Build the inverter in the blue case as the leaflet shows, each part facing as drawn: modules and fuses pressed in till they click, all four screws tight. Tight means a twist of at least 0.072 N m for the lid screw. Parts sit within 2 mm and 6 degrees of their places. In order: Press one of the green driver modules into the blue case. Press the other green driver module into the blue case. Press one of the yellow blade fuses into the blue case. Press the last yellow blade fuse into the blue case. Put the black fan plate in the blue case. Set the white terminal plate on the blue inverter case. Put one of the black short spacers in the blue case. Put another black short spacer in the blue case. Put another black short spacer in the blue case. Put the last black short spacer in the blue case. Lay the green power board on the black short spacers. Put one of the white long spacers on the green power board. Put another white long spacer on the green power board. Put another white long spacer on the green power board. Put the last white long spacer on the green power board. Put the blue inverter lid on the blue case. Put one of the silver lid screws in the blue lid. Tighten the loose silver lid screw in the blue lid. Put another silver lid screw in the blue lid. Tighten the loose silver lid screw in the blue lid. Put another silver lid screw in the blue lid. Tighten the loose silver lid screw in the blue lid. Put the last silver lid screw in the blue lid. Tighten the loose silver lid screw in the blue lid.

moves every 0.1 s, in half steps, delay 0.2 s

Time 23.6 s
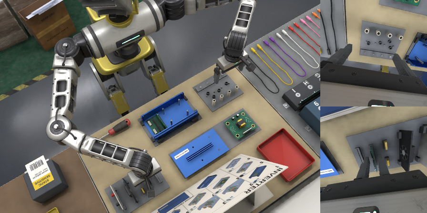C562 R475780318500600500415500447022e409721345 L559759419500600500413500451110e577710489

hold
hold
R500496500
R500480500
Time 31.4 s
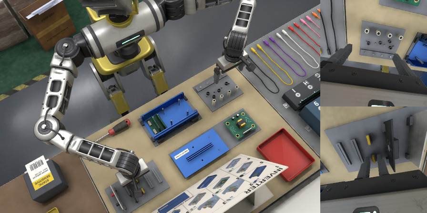C562 R464782318500600500415500447020e398722346 L559759419500600500413500451110e577709489

hold
R500498500
R500482500
R500460500
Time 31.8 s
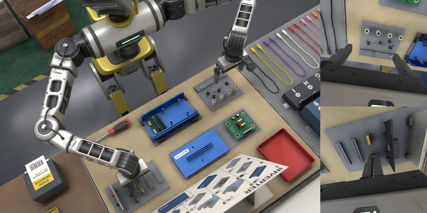C562 R464782318500600500415500447004e398721346 L559759419500600500413500451110e577709489

R500444503
R502438511
R508450541
R513470571
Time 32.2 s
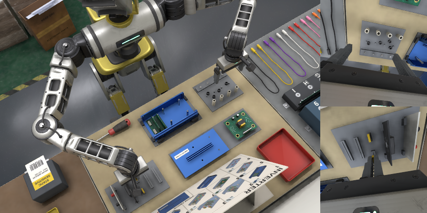C562 R464775318500600500415500447004e397718345 L559759419500600500413500451110e577709489

R517488590
R518496597
R518500597
R518500597e517498498
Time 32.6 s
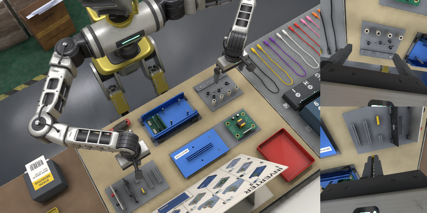C562 R467767332500600499415500447004e396716345 L559759419500600500413500451110e577709489

R519500599e524498497
R519500599e533502497
R516502596e538504498
R515502591e541500498
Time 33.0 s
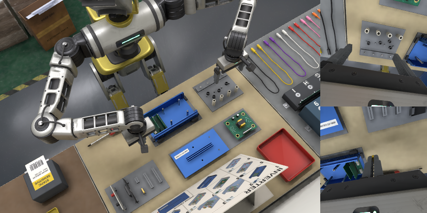C562 R471767353500600499415500447004e400716345 L559759419500600500413500451110e577708489

R513510577
R511518557
R507524532
R504522513
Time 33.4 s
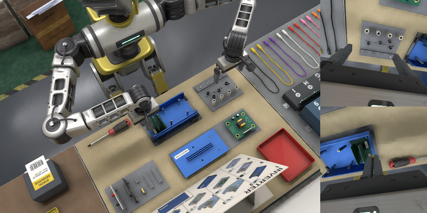C562 R475768373500600499415500447004e409716345 L559759419500600500413500451110e577709489

R501514504
hold
hold
hold
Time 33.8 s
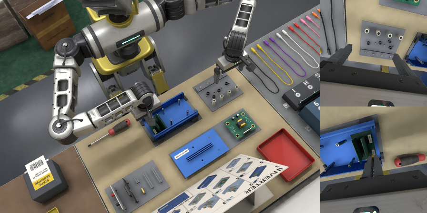C562 R476772377500600500415500447004e411719345 L559759419500600500413500451110e577709489

R500522500500502500500
R499542501
R499536501
R500520500
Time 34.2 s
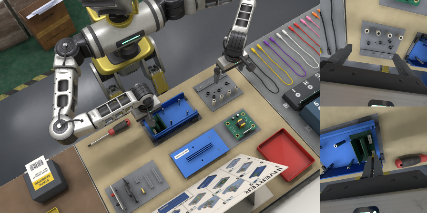C562 R476776377500600500415500447004e411720345 L559759419500600500413500451110e577709489

R500514500
R500516500
R500518500
R499518501
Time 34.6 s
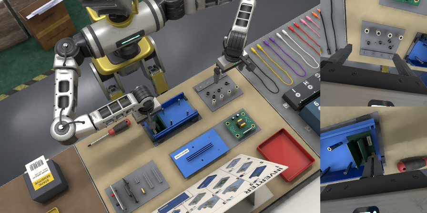C562 R476779377500600500415500448004e411723345 L559759419500600500413500451110e577709489

R499514501
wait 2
R499506501
R499498501
hold
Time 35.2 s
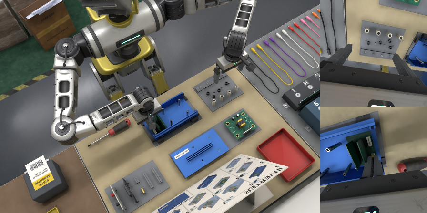C562 R476780377500600499415500448004e411723345 L559759419500600500413500451110e577709489

hold
R499498501500500500515
R499498501500500500506
hold
hold
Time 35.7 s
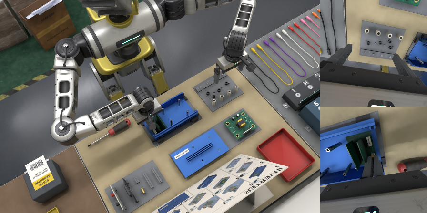C562 R476780377500600500415500448006e411723345 L559759419500600500413500451110e577709489

R501496499
R501480499
R500462494
R498454474
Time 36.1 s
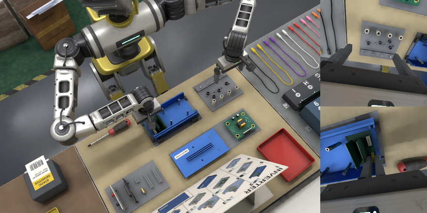C562 R475780377500600500415500448010e411723345 L559759419500600500413500451110e577709489

R496456447500500500510
R494474422
R495492408
R494500401
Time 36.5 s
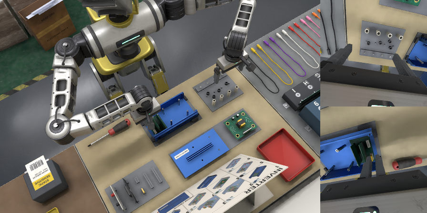C562 R475771372500600500415500448020e408718345 L559759419500600500413500451110e577709489

R495500399
R495500399500500500500
R494500401
R494500401
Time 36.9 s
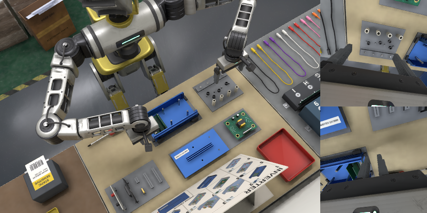C562 R474770350500600500415500448020e402717345 L559759419500600500413500451110e577709489

R494500401
R494500401
R495500405
R496502418
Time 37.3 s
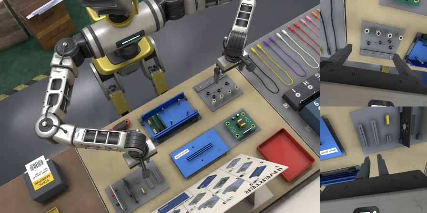C562 R472770328500600501415500448020e402717345 L559759419500600500413500451110e577709489

R498502432
R499508457
R500514479
R499512493
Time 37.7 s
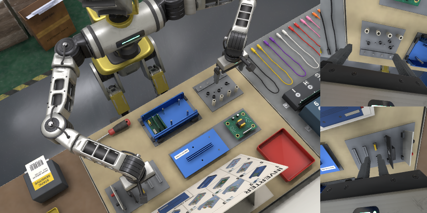C562 R471770310500600501415501448020e408716344 L559759419500600500413500451110e577709489

hold
hold
R501518501
R501536501
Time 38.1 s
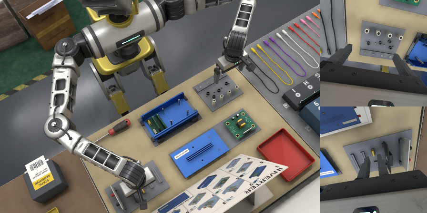C562 R471772307500600500415500448020e409717345 L559759419500600500413500451110e577709489

R501542501
R503538500
R500528500
R500518500
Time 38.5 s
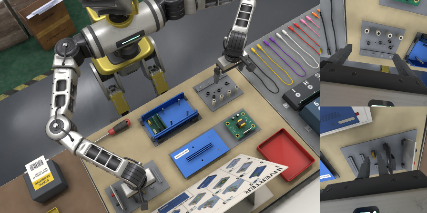C562 R471778307500600500415500448020e409720345 L559759419500600500413500451110e577709489

hold
hold
R500500500500498500480
hold
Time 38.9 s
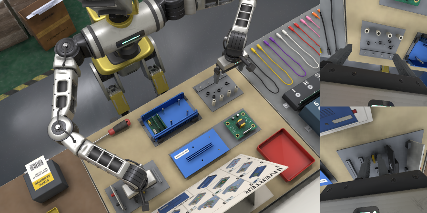C562 R471782307500600500415500448020e410722345 L559759419500600500413500451110e577709489

hold
hold
R500498500
R500482500
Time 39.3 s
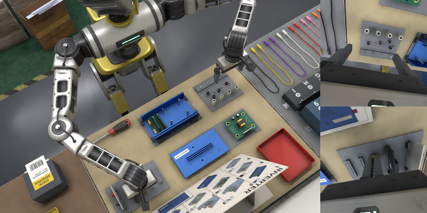C562 R471782307500600500415500447004e410722345 L559759419500600500413500451110e577709489

R500460500
R500442503
R501436513
R508450541
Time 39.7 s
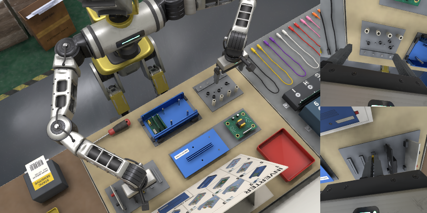C562 R471778307500600500415500447004e409720345 L559759419500600500413500451110e577709489

R513470574
R515488591
R516498599
R516502601
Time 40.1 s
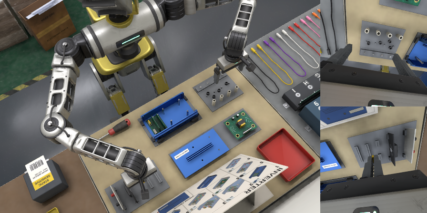C562 R473767316500600499415500447004e406715344 L559759419500600500413500451110e577709489

R517500600e500496500
R517500600
R517500600
R516502599
